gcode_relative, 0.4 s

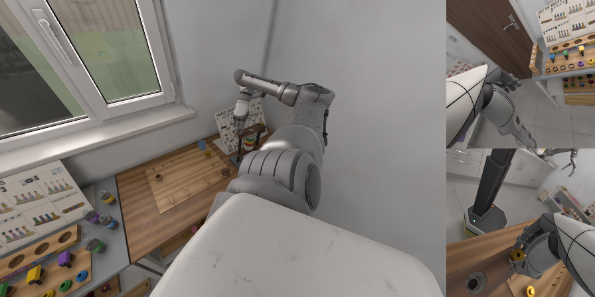R 257 -710 290, -1 -1 -100, 0 100 -1, 20, tips 15 31 134, 26 68 135, 7 66 135, -11 47 60. L 451 510 373, 0 0 -100, -100 0 0, 104, tips 9 10 133, 25 -112 135, 6 -113 135, -11 -113 131. Base. Head -66 44. Camera 85 -76 775, 29 -66 -70, -91 -40 0

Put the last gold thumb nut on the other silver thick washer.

T1 G91 G1 X-0.8 Y0.5 Z-9.0 A0.4 B-0.6 C-5.2 S4.9
